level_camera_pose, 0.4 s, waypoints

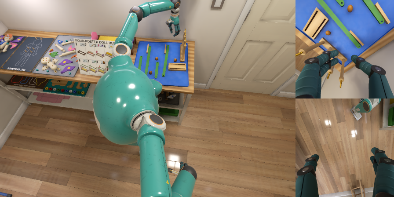R 133 959 49, 0 100 1, 32 -1 95, 126, tips 0 -75 146, 12 74 147, -12 74 147. L 169 810 1101, 4 100 -2, -57 4 82, 31, tips 0 25 146, 12 -23 147, -12 -24 147. Base. Camera 1024, -5 86 51, 100 5 0
R533740262500600501532499595126t500500500i500500500m500500500 L542703525504600498443504582031t500500500i500500500m500500500 B500500500

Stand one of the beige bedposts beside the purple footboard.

L566698513506600497412507548031
